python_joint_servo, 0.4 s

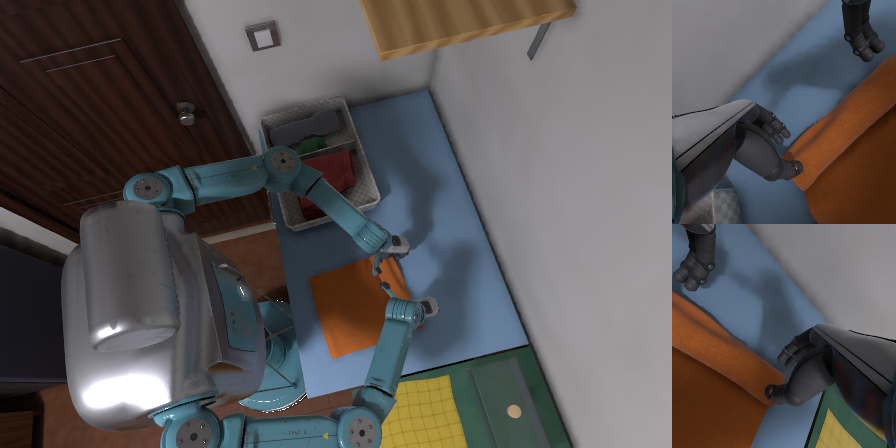R joints 67 22 -85 72 46 -63 58, 554 -121 868, -22 0 -98, 98 0 -22, 40, tips 15 19 124, 21 75 126, 4 75 125. L joints 74 13 -97 67 52 -61 68, 547 59 866, -22 0 -97, -97 0 22, 40, tips 15 -19 124, 21 -74 126, 4 -74 125. Torso joints 383. Base. Camera 363 -256 2044, 5 37 -93, 95 -32 -7
right.servo_j([1.168, 0.388, -1.480, 1.255, 0.808, -1.102, 1.018])
right.gripper.move(0.040)
right.move_thumb(0.015, 0.019, 0.124)
right.move_index(0.021, 0.075, 0.126)
right.move_middle(0.004, 0.075, 0.125)
left.servo_j([1.285, 0.226, -1.699, 1.172, 0.906, -1.056, 1.180])
left.gripper.move(0.040)
left.move_thumb(0.015, -0.019, 0.124)
left.move_index(0.021, -0.074, 0.126)
left.move_middle(0.004, -0.074, 0.125)
torso.move(0.383)
base.move(0.000, 0.000, 0.000)

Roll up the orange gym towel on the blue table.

right.servo_j([1.156, 0.267, -1.453, 0.969, 0.966, -1.079, 0.813])
right.gripper.move(0.041)
left.servo_j([1.238, 0.115, -1.657, 0.887, 1.072, -1.034, 0.944])
left.move_index(0.021, -0.075, 0.126)
